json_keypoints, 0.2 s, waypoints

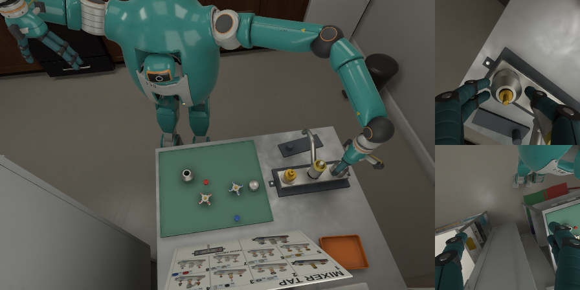R 289 -247 389, 0 0 -100, 0 100 0, 126, tips 0 -75 146, 12 74 147, -12 74 147. L 371 683 83, -1 0 -100, 75 -67 -1, 55, tips 0 37 146, 12 -36 146, -12 -36 146. Base. Camera 795 306 877, -50 -7 -86, -13 99 -1
{"right": {"points": [289.2, -246.8, 508.7, 289.1, -319.7, 388.6, 289.1, -173.6, 388.8], "thumb": [0.0, -74.9, 145.6], "index": [11.5, 73.6, 146.7], "middle": [-11.5, 73.7, 146.7]}, "left": {"points": [372.1, 682.8, 203.3, 399.1, 657.6, 83.1, 343.1, 707.6, 83.5], "thumb": [0.0, 36.5, 145.5], "index": [11.5, -35.7, 146.5], "middle": [-11.5, -35.7, 146.5]}, "base": [0.0, 0.0, 0.000]}

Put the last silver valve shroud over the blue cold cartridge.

{"right": {"points": [288.9, -247.1, 508.8, 288.8, -320.0, 388.7, 288.8, -173.9, 388.9]}, "left": {"points": [374.6, 667.8, 239.1, 401.9, 642.6, 118.9, 345.7, 692.8, 119.2], "thumb": [0.0, 36.0, 145.6], "index": [11.5, -36.0, 146.5], "middle": [-11.5, -36.1, 146.5]}, "base": [0.1, 0.0, 0.000]}
